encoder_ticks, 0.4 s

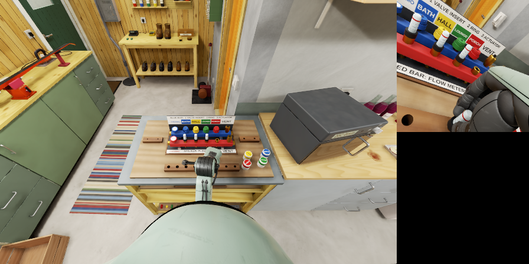R joints -3 -6 133 -11 -87 13, 507 -2 963, 7 -2 -100, 97 -25 7, 8, tips 19 43 148, 30 70 149, 8 69 150, -13 49 73. Torso joints 703. Base. Head 7 49. Camera 107 10 1680, 65 8 -75, 12 -99 0
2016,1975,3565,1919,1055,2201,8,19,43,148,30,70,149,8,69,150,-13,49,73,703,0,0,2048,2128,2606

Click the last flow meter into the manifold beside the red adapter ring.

2029,2045,3568,1928,986,2178,0,20,48,147,30,67,149,8,66,149,-13,50,71,703,0,0,2048,2127,2606
